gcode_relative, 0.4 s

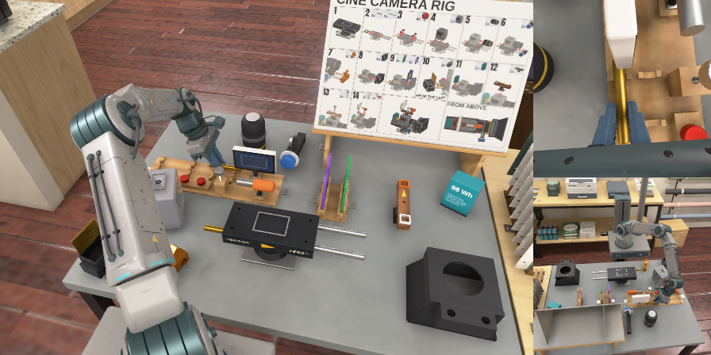R 654 145 25, 1 -41 -91, -100 0 -1, 14. Base. Camera -112 -196 795, 68 18 -71, 23 -97 -2

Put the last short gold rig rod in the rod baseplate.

G91 G1 X-0.2 Y3.3 Z10.0 A6.3 B0.1 C0.1 S0.0
